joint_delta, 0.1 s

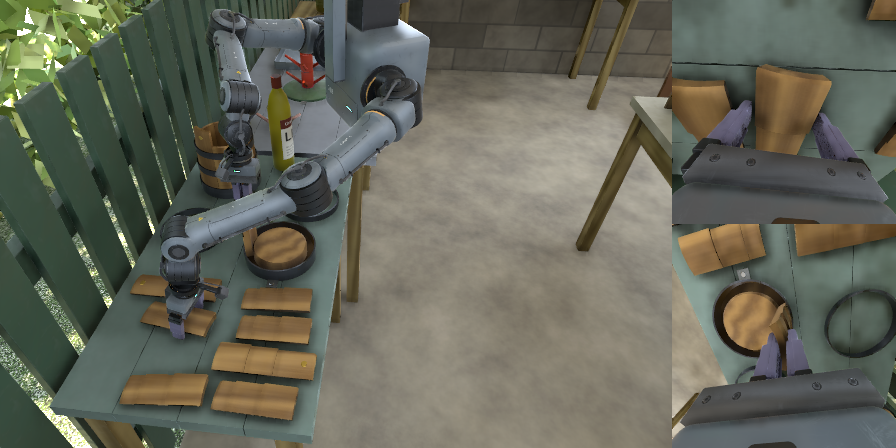R joints 107 -9 -104 83 -69 15 -56, 437 144 189, 6 11 -99, 87 -50 0, 14. L joints 78 30 -95 44 -66 5 66, 655 327 19, 13 -11 -99, 63 78 0, 86. Torso joints 488. Base. Camera 596 1142 970, -30 -69 -66, -92 40 -1

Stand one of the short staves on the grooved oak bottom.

R491499494500506491500487 L499501501501500498504500
